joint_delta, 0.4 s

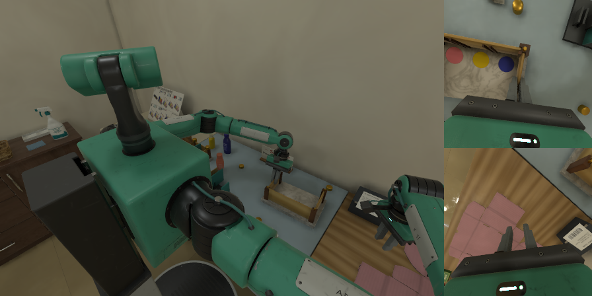R joints 82 88 -83 108 -91 89 -115, 462 -540 179, 0 0 -100, 70 71 0, 24. L joints 81 -1 -95 65 101 -87 70, 569 -110 78, -31 -3 -95, -9 100 0, 5. Torso joints 661. Base. Camera -91 -458 772, 57 60 -56, 70 -71 -6

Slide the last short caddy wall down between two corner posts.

R500500500501500500500500 L499502499502499501500519 B500500500
